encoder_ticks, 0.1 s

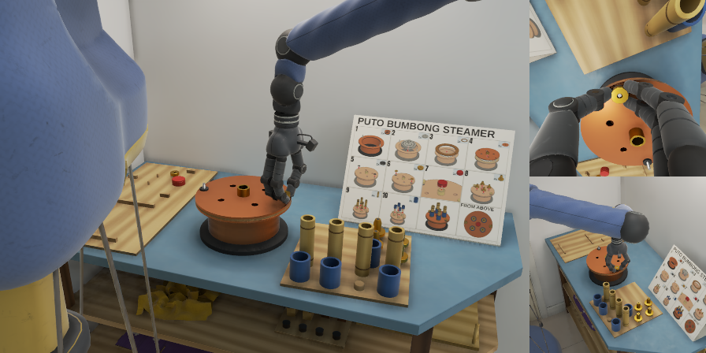R joints 83 61 -114 117 -65 -16 -2, 567 -389 134, 0 -1 -100, -82 57 0, 17, tips 0 -20 176, 15 19 178, -15 20 177. Torso joints 904. Base. Camera -616 -450 696, 91 9 -40, 10 -100 0
2996,2746,752,3381,1308,1861,2024,17,0,-20,176,15,19,178,-15,20,177,904,0,0,2048

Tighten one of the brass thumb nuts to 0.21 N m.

2991,2750,762,3385,1300,1857,2289,3,0,-9,172,15,11,174,-15,12,174,902,0,0,2048
